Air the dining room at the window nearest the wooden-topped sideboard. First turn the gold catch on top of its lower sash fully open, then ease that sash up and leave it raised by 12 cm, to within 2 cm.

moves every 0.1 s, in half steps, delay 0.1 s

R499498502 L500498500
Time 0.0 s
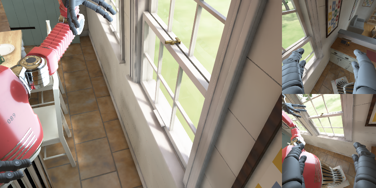C542 R431605332547551572568531434126t518426647i518574647m482574647r482426647e387646253 L463594449561552440431498428126t518574647i518426647m482426647r482574647e422633527

L507502508500496500500t500496500i500504500m500504500r500496500
L517510518502492501500t500493500i500508500m500508500r500492500
L529522535503486502500t500490500i500510500m500510500r500490500
L543530550503482502500t500490500i500510500m500510500r500490500
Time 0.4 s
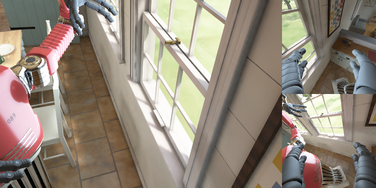C542 R431605332547551572568531434126t518426647i518574647m482574647r482426647e387646253 L465596451563553443433498425121t518569647i518432647m482432647r482568647e421634528

L550536563502478504500t500491500i500510500m500510500r500490500
L551536569502478504500t500493500i500511500m500511500r500489500
L551536572503480502500t500495500i500511500m500511500r500489500
L550536570503480502500t500495500i500511500m500511500r500489500
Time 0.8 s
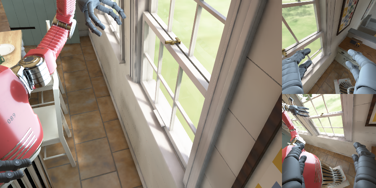C542 R431605332547551572568531434126t518426647i518574647m482574647r482426647e387646253 L476604465569555453445498416097t518557647i518445647m482445647r482555647e411639530

L550538573502482501500t500494500i500511500m500511500r500489500
L549536575502484501500t500493500i500511500m500511500r500489500
L547536573502484501500t500492500i500512500m500512500r500488500
L550538573502486501500t500491500i500512500m500512500r500488500
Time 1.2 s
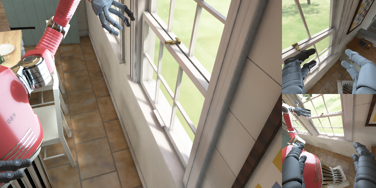C542 R431605332547551572568531434126t518426647i518574647m482574647r482426647e387646253 L487612480573557463456498410076t518550647i518458647m482458647r482542647e403643530

L550538570502488501500t500491500i500512500m500512500r500488500
L550538570502488501500t500491500i500512500m500512500r500488500
L551538572503488500500t500491500i500512500m500512500r500488500
L552540570503488500500t500490500i500512500m500512500r500488500e503510500
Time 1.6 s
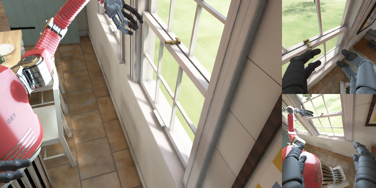C542 R431605332547551572568531434126t518426647i518574647m482574647r482426647e387646253 L498621496576558470464498407051t518538647i518472647m482472647r482528647e399645530

L553540566501490498500t500490500i500512500m500512500r500488500
R500498500 L556542565500490500500t500489500i500506500m500506500r500494500
L554542561500492500500t500489500i500505500m500505500r500495500
L552540554501492498500t500489500
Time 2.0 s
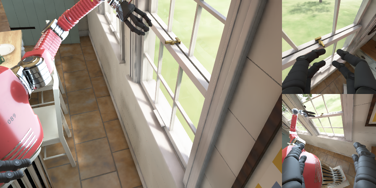C542 R431605332547551572568531434126t518426647i518574647m482574647r482426647e387646253 L510630510578558475470499405026t518525647i518484647m482484647r482516647e400647530

L543532543t500498499i500504499m500504499r500496499
L528520526501496498500t500491496i500514494m500514494r500486494
L516512515t500497500i500500499m500500499r500500499
L508504506t500498500i500502499m500502499r500498499
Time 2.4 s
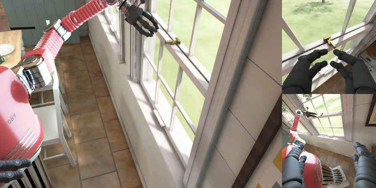C542 R431605332547551572568531434126t518426647i518574647m482574647r482426647e387647253 L518637518579557478473500404008t518516645i518492644m482492644r482508644e402647530

L502500501502498501500t500493498i500509496m500509496r500491496
Lt500485493i500521490m500521490r500479490
L498496499500500500500t500488494i500516492m500516492r500484492
Lt500505503i500488505m500491503r500509503
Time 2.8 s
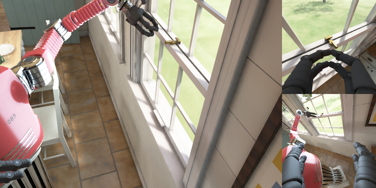C542 R431605332547551572568531434126t518426647i518574647m482574647r482426647e387647253 L519637518579558479474500403000t518510644i518498642m482494643r482506643e403646530

Li500487505
Lt500505503m500491503r500509503
hold
L499496502
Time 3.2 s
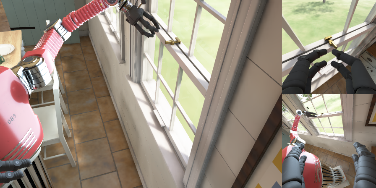C542 R431605332547551572568531434126t518426647i518574647m482574647r482426647e387647253 L519637518579558479474500403012t518514646i518487646m482486646r482514646e403647530

hold
hold
L501498498
L515504494t500496500i500503500m500503500r500497500
L533510490t500495500i500504500m500504500r500496500e526500499
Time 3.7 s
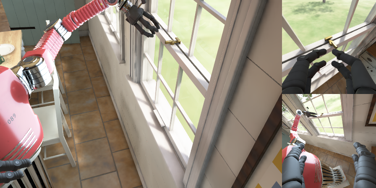C542 R431605332547551572568531434126t518426647i518574647m482574647r482426647e387647253 L519637518579557479474500403013t518515647i518486646m482485646r482515646e403646530

L549514485t500495500i500504500m500504500r500496500e541500499
L556516482t500495500i500504500m500504500r500496500
L545514477t500495500i500504500m500504500r500496500
L529506472500496500500t500495500i500505500m500504500r500496500
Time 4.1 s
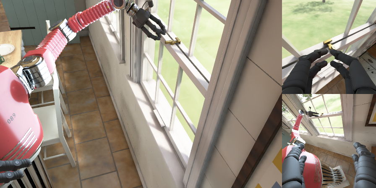C542 R431605332547551572568531434126t518426647i518574647m482574647r482426647e387647253 L528640515579558479474500403004t518509647i518490646m482489646r482511646e410646530

L513500467501490498500i500505500m500505500r500496500
L504496468501486498500t500499500i500502500m500502500r500498500
L504494465498484499500t500495498i500506497m500506498r500497499
L510492460498484499500i500507497
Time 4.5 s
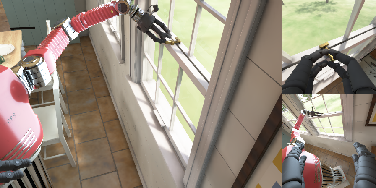C542 R431605332547551572568531434126t518426647i518574647m482574647r482426647e387646253 L532642510580558484480501402000t518506647i518492647m482490648r482502644e413644529

L520492457498484499500m500510496
L529490459498484499500t500495498m500510496r500506503
L535492467498482499500i500506498
L538492476500480497500
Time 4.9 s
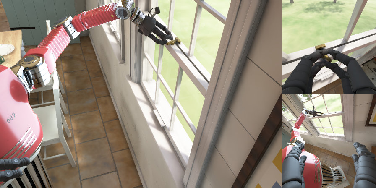C542 R430605332547551572568530434126t518426647i518574647m482574647r482426647e387646253 L534641505581558494492500400000t518505647i518493647m482487649r482497641e416642529

L541494483500484497500t500496498r500506503
L545496487500490497500i500506497r500504502
L546498489
L542498494i500505497
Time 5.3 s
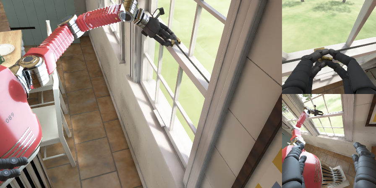C542 R429604332547551572569530434126t518426647i518574647m482574647r482426647e387646253 L538641503581559505506500400000t518505647i518493647m482490646r482504644e423640528

L533500500i500505498
Lt500497498m500501501
Li500505498m500500501r500496499
Lr500496499
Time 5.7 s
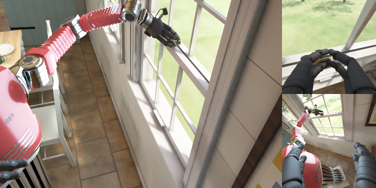C542 R429605331547550572569530434126t518426647i518574647m482574647r482426647e387646253 L541640502581559504505500400000t518505647i518492647m482496643r482508645e425640527

L524500501r500496499
Lm500499501
L522500501r500497499
L506500492501502496500
